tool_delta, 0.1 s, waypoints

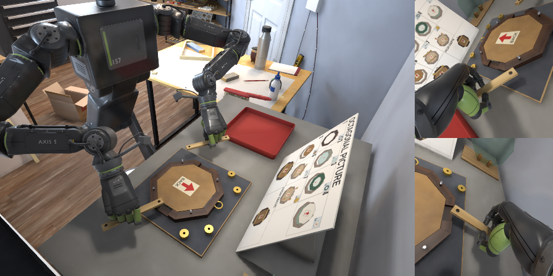R -177 580 363, 0 100 1, 51 1 -86, 6, tips 18 32 107, 18 60 108, 6 45 65, -10 42 57, -21 41 52. L 28 578 664, 1 100 0, -35 0 94, 6, tips 18 -32 107, 18 -61 108, 6 -44 65, -10 -42 58, -22 -42 52. Base. Camera 632, 2 64 77, 100 -4 0

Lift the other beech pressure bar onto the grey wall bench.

R479541505499500530494t500501499i500495498m500500500r500500500l501499501 L514559501500501532494t500499498i501504498m500500500r501500501l501501500 B500500500
